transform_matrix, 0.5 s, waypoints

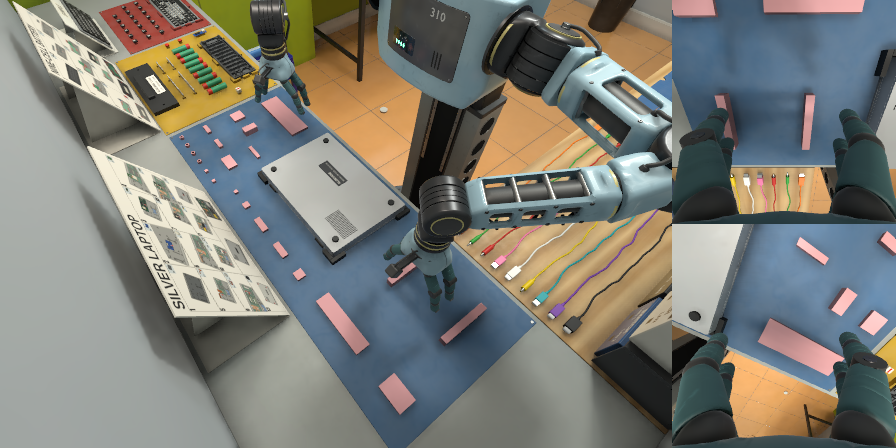R 318 -277 111, 0 0 -100, 48 -88 0, 112, tips 19 -67 131, 19 66 131, -19 66 131, -19 -66 131. L 405 323 111, 1 0 -100, -4 -100 0, 112, tips 19 66 131, 19 -66 131, -19 -66 131, -19 66 131. Base. Camera 703 467 750, -33 -44 -84, -78 62 -2
right matrix: 0.879 0.477 0.003 0.318 0.477 -0.879 0.001 -0.277 0.003 0.001 -1.000 0.111; gripper: 0.112; thumb: 0.019 -0.067 0.131; index: 0.019 0.066 0.131; middle: -0.019 0.066 0.131; ring: -0.019 -0.066 0.131
left matrix: 0.999 -0.039 0.006 0.405 -0.039 -0.999 0.003 0.323 0.006 -0.003 -1.000 0.111; gripper: 0.112; thumb: 0.019 0.066 0.131; index: 0.019 -0.066 0.131; middle: -0.019 -0.066 0.131; ring: -0.019 0.066 0.131
base: 0.000 0.000 0.000

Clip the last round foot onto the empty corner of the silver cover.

done
